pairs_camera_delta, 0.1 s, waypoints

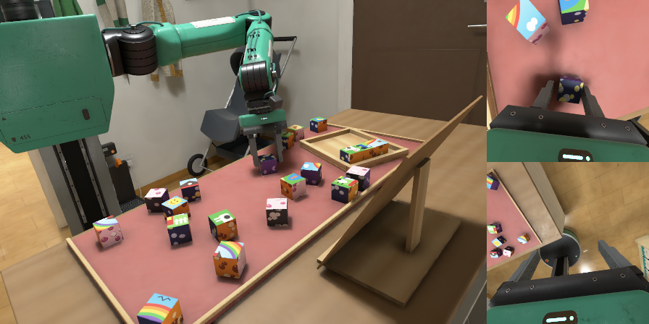R -491 -52 385, 11 91 41, -88 27 -38, 110. L 63 -7 845, 15 97 18, -97 18 -15, 52. Base. Camera 385, -11 -91 -41

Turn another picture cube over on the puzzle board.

R: position x=+0 y=+0 z=+0 rotation rx=+0.0 ry=+0.0 rz=-0.1 | L: position x=+0 y=-2 z=-4 rotation rx=+8.4 ry=-1.6 rz=+0.8 | base forward=+0 left=+0 turn_left=+0.0
